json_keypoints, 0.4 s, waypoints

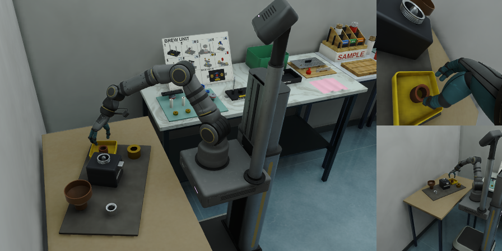R 493 -226 92, 0 0 -100, 92 40 0, 49, tips 14 8 105, 20 70 105, 5 69 105. Base. Camera 590 1037 1063, -30 -75 -59, -94 35 3
{"arm": {"points": [493.2, -225.5, 212.2, 461.5, -239.6, 92.3, 524.8, -212.1, 92.1], "thumb": [13.9, 7.9, 104.8], "index": [20.2, 69.9, 105.4], "middle": [5.0, 69.4, 105.3]}, "base": [0.0, 0.0, 0.000]}

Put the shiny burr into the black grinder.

{"arm": {"points": [497.0, -172.4, 297.8, 466.2, -187.9, 177.8, 528.1, -157.1, 177.9], "thumb": [13.2, 8.2, 104.8], "index": [20.2, 69.8, 105.3], "middle": [5.0, 70.1, 105.3]}, "base": [0.1, 0.0, 0.000]}
